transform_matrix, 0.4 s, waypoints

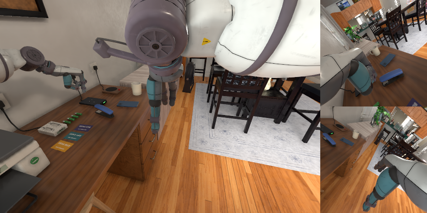R 592 105 277, 0 0 -100, 100 0 0, 119, tips 21 -14 152, 30 130 154, 6 130 155. L 831 631 186, 18 -11 -98, -95 25 -20, 0, tips 30 -54 100, 26 -59 154, 8 -54 93. Camera 265 24 494, 83 23 -51, 26 -97 0
right matrix: 0.000 1.000 0.000 0.592 1.000 0.000 0.000 0.105 0.000 0.000 -1.000 0.277; gripper: 0.119; thumb: 0.021 -0.014 0.152; index: 0.030 0.130 0.154; middle: 0.006 0.130 0.155
left matrix: -0.266 -0.947 0.180 0.831 -0.962 0.249 -0.111 0.631 0.061 -0.203 -0.977 0.186; gripper: 0.000; thumb: 0.030 -0.054 0.100; index: 0.026 -0.059 0.154; middle: 0.008 -0.054 0.093

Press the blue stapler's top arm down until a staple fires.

left matrix: -0.266 -0.947 0.180 0.832 -0.962 0.249 -0.112 0.631 0.061 -0.203 -0.977 0.186; gripper: 0.090; thumb: 0.022 0.005 0.154; index: 0.028 -0.123 0.156; middle: 0.006 -0.120 0.155
